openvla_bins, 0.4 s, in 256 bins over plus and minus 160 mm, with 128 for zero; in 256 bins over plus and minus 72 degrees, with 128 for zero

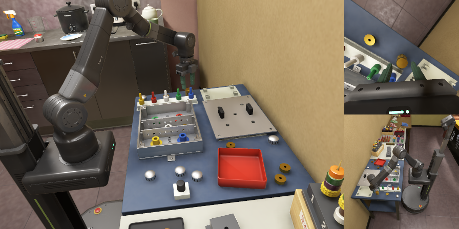R 82 -152 1221, 10 84 54, 73 -43 53, 52. Base. Camera 608, -10 -83 -54

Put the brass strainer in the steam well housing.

130 139 135 128 128 128 120 128 128 128
